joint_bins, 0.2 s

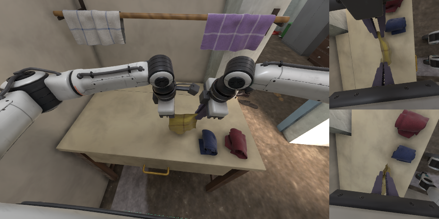R joints 90 38 -94 108 77 -73 -22, 491 -104 944, 25 15 -96, -96 -6 -27, 12. L joints 79 21 -82 102 67 -86 -9, 484 11 943, 27 -13 -96, -96 -5 -26, 3. Torso joints 390. Base. Head 6 49. Camera 148 8 1357, 66 7 -75, 10 -100 0

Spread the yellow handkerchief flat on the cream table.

128 130 127 135 121 127 144 12 128 128 128 126 128 132 117 10 128 128 128 128 128 128
